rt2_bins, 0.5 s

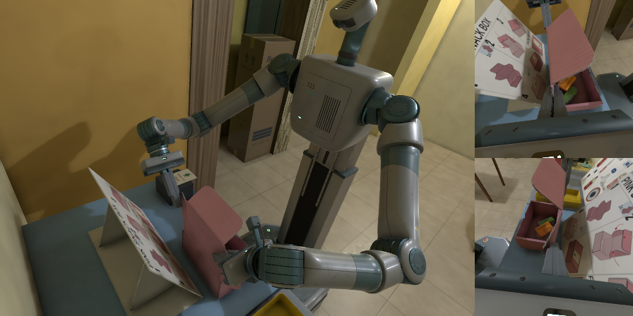R 656 -79 965, 1 71 -71, 100 -1 1, 0. L 666 157 972, -1 -71 -70, -100 1 0, 2. Base. Camera 983 491 1595, -59 -60 -55, -76 63 13

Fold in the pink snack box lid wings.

0 114 185 128 127 128 101 255 128 128 128 128 128 128 254 128 128 128
